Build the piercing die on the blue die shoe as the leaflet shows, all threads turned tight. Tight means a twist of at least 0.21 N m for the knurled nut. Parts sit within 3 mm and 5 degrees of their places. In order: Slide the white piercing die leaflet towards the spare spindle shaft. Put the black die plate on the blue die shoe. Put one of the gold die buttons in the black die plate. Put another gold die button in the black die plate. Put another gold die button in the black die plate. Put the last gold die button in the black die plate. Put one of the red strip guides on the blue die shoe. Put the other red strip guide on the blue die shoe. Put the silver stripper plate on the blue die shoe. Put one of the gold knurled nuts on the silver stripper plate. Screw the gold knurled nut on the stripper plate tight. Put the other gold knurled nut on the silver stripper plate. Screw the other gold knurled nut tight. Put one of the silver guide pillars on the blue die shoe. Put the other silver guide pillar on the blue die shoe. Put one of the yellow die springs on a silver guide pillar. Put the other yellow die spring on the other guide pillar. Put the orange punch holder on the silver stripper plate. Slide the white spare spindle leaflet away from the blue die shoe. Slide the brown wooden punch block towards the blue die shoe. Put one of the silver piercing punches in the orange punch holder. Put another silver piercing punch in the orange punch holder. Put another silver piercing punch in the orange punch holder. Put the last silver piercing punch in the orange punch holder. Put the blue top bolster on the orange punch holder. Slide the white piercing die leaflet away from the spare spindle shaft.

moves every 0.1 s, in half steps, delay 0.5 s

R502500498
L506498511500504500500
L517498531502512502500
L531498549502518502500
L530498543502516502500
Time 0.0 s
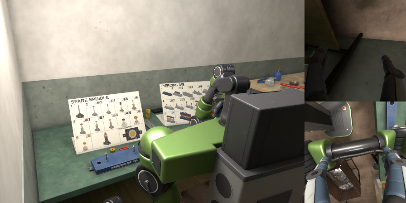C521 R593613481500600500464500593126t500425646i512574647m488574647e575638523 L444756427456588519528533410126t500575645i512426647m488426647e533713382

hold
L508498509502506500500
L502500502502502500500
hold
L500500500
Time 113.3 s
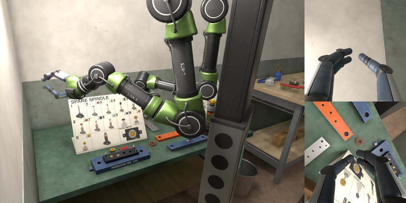C521 R499639537517596479496479402005t500488645i512510647m488510647e574584515 L404564448403495524496600502015t500516645i512485646m488484646e536581415

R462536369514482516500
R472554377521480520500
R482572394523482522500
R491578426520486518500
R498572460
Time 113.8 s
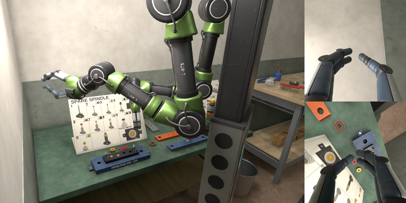C521 R484642512512598483511481402005t500488645i512510647m488510647e566584515 L403564448403496524496600502015t500516645i512485646m488484646e536581415

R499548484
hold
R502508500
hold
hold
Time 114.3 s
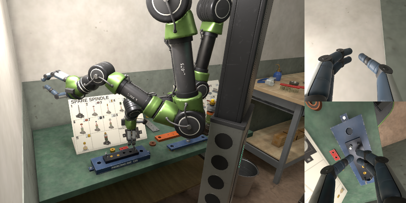C521 R478655491501600498524498403005t500488645i512510647m488510647e559583511 L403564447403496524496600502015t500516645i512485646m488484646e536581415

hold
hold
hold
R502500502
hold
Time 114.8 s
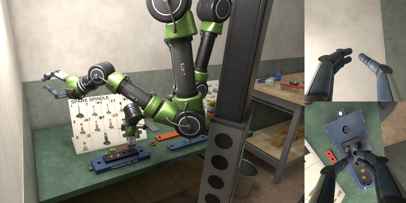C521 R478660490500600499525499403005t500488645i512510647m488510647e558583510 L403564448403495524496600502015t500516645i512485646m488484646e536581415

hold
R506476507t500492500i500508500m500509500
R508454519500502498500t500490500i500511500m500511500
R521442551499510494500
R534444585498518488500
R548454610497524484500
R558462621497526484500
R565472623497528484500
R571476622495528485500
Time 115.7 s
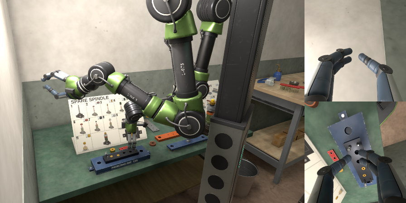C521 R479655491501600499524498403020t500481646i512518647m488518646e559583511 L403564448403495524496600502015t500516645i512485646m488484646e536581415

R576480619495530485500
R584482615493530485500
R588484614493530487500
R591488612496530489500
R595490609496530491500
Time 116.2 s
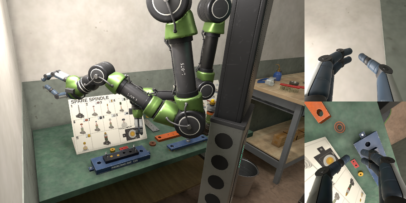C521 R490647514510599494507494400025t500478645i512521647m488521647e569584515 L404564448403495524496600502015t500516645i512485646m488484646e536581415

R598494606498530490500
R600498606498528492500
R602502603500528492500
R603506601503528493500
R605510598505526493500
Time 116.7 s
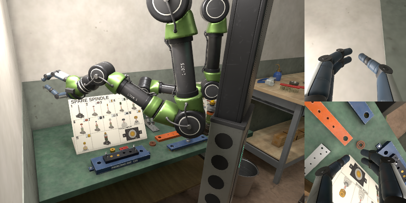C521 R507643537517597485484488402026t500478645i512521647m488521647e579583514 L404564448403495524496600502015t500516645i512485646m488484646e536581415

R608512596505526493500
R611514591505524493500
R615516588507524494500
R616518584507522494500
R619520579507522494500
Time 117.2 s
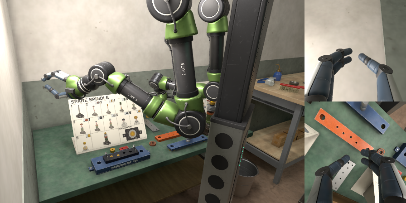C521 R528643559518596480464487408026t500478645i512521647m488521647e584582507 L404564448403495524496600502015t500516645i512485646m488484646e536581415

R622522574507522494500
R626522572509522494500
R627522569509522496500
R629520567510522498500
R630518562510522500500
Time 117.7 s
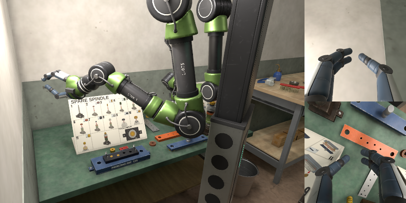C521 R551646577517596478448491415026t500478645i512521647m488521647e579582502 L404564448403495524496600502015t500516645i512485646m488484646e536581415

R632516562511522502500
R631516560511522504500
R633514560513524505500
R635512557516524507500
R636510553518524508500
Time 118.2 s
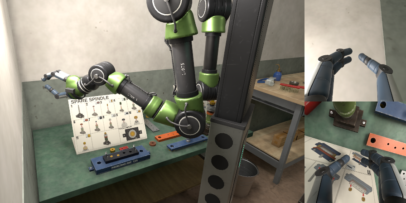C521 R577651591515597480434495425026t500478645i512521647m488521647e572583504 L404564448403495524496600502015t500516645i512485646m488484646e536581415

R636510551520524508500
R637514547522524508500
R630522542522522508500
R600536530518516506500
R563544519511510504500
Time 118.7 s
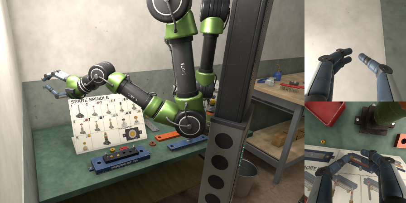C521 R604654603508599486423497437026t500478645i512521647m488521647e570584515 L404564448403495524496600502015t500516645i512485646m488484646e536581415

R530536508506506501500
R511520504
hold
hold
hold
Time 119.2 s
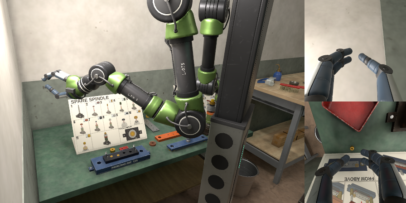C521 R629659611500600498414500449026t500478645i512521647m488521647e575583527 L404563448403495524496600501015t500516645i512485646m488484646e536581415

hold
hold
hold
hold
hold
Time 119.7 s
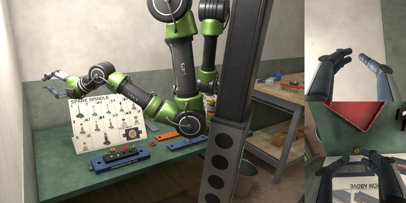C521 R632663612501600500413501451026t500478645i512521647m488521647e577582530 L404563448403495524496600501015t500516645i512485646m488484646e536581415

R497516497
R497532495500500502500
R497546495
R499546496
R500540498
R500532498
R500522498
R500514498
R502508498
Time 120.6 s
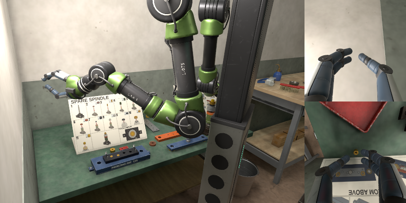C521 R631667612500600500413500451026t500478645i512521647m488521647e578582531 L404563448403495524496600501015t500516645i512485646m488484646e536581415

hold
hold
Rt500499500
Ri500499500
hold
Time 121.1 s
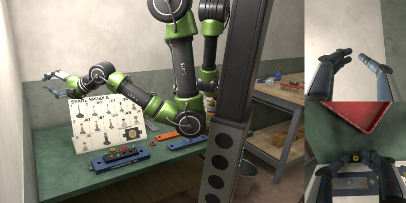C521 R631673612500600500413500451026t500478645i512521647m488521647e579581533 L404563448403495524496600501015t500516645i512485646m488484646e536581415

R500502498
R500498498
R500494498
R502492498t500499501
hold
R502494498
R500496498t500501500
hold
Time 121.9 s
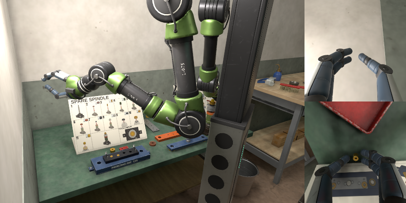C521 R631673612500600500413500451026t500478645i512521647m488521646e579581534 L404564448403495524496600502015t500516645i512485646m488484646e536581415

hold
Rt500506499i500492500m500492500
Ri500490500m500489500
Rt500506500i500495500m500495500
Rt500505500i500495500m500495500
Rt500505500
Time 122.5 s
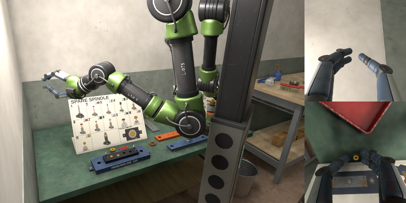C521 R631672612500600500413500451026t500478646i512521647m488521646e579582533 L404563448403495524496600502015t500516645i512485646m488484646e536581415

Rt500502499i500497499m500498499
Rt500502499i500497499m500497499
hold
hold
Ri500499500
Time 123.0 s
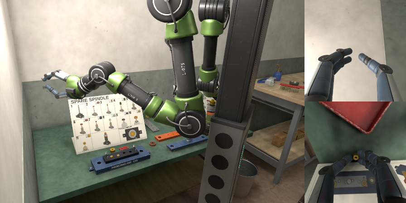C521 R631672612500600500413500451009t500486646i512512647m488512647e579582533 L404563448403495524496600501015t500516645i512485646m488484646e536581415

hold
hold
R500480498
R495462497498498500500
R473440489494494499500
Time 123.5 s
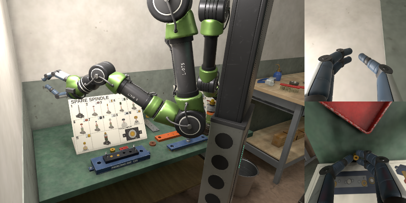C521 R631672612500600500413500451006t500487645i512510646m488510646e579582533 L404563448403495524496600501015t500516645i512485646m488484646e536581415

R444430477487490497500
R412432463481486496500
R390442454479482496500
R378452446477478497500
R375458443477478497500
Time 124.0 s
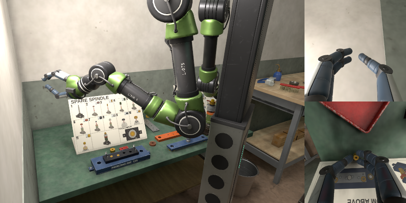C521 R631669612500600500413500450006t500487645i512510647m488510646e578582532 L404563448403495524496600501015t500516645i512485646m488484646e536581415

R375460441477478497500
R377460438479478496500
R377460438481478496500
R376460436483476495500
R376462436485476497500
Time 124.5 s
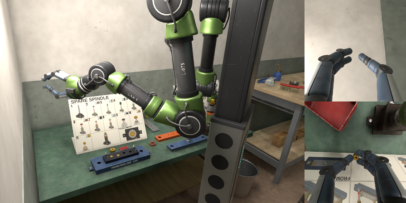C521 R611657604504599487420495441006t500487645i512510647m488510646e571584521 L404564448403495524496600501015t500516645i512485646m488484646e536581415

R376462434487476499500
R376464434490476500500
R374466437492476502500
R374470437495476503500
R374474437497478505500
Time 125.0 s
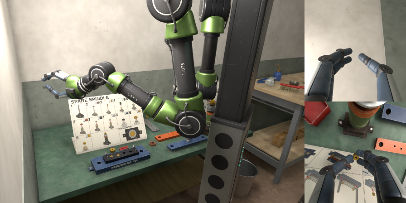C521 R585648592511596475430489429006t500487645i512510647m488510646e570583509 L404564448403495524496600502015t500516645i512485646m488484646e536581415

R376476434499478506500
R375480432500476508500
R376482428500476510500
R379486421500476510500
R382488417501478512500
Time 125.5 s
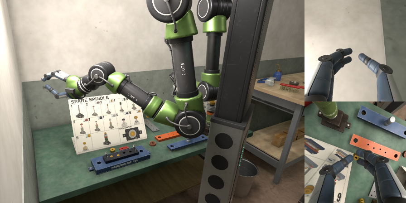C521 R559641579516595472443486419006t500487645i512510647m488510646e575583502 L404564448403495524496600502015t500516645i512485646m488484646e536581415

R385492412501478512500
R390494407499476513500
R395496400498476511500
R402498394498476511500
R407500389501476512500
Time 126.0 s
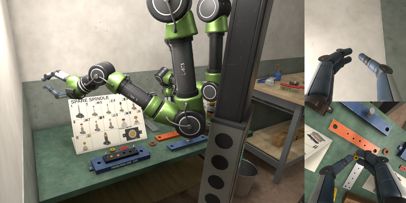C521 R533637565517596476459485410006t500487645i512510647m488510646e581582505 L404564448403495524496600502015t500516645i512485646m488484646e536581415

R412504384501476512500
R419508380501476512500
R424512375502476512500
R430516374502476512500
R434522371504474511500
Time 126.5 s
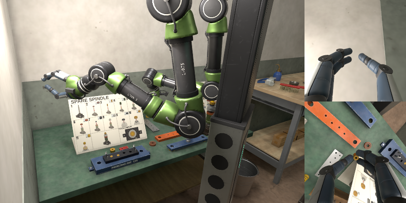C521 R511636546514597479476483404006t500487645i512510647m488510646e581583511 L404564448403495524496600502015t500516645i512485646m488484646e536581415

R438528370506472511500
R442536371511470512500
R445546375513470512500
R449564384513468514500
R454578397513470514500
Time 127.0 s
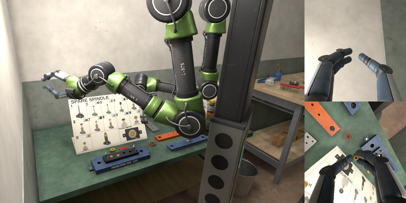C521 R494638521510598484495485401006t500487645i512510647m488510646e575584516 L404564448403495524496600502015t500516645i512485646m488484646e536581415

R469582429510476510500
R483574459
R494550483
R501526494500498502500
hold
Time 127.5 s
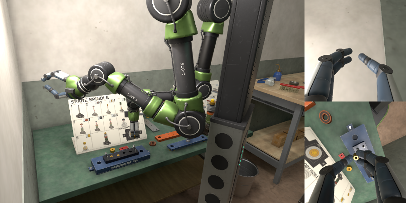C521 R482648496505600495517494402006t500487645i512510647m488510646e563583513 L403564448403496524496600502015t500516645i512485646m488484646e536581415

R502502500
hold
hold
R502500502498500502500
R505502503497500505500
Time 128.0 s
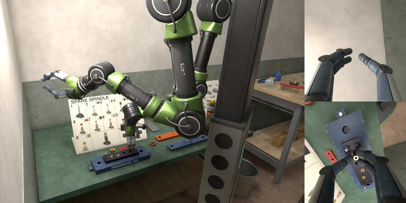C521 R478659489502600499525499403006t500487645i512510647m488510646e557583509 L403564448403496524496600502015t500516645i512485646m488484646e536581415

R505506503
R504508501
R502510500
R502510500
R502510500
R502510500
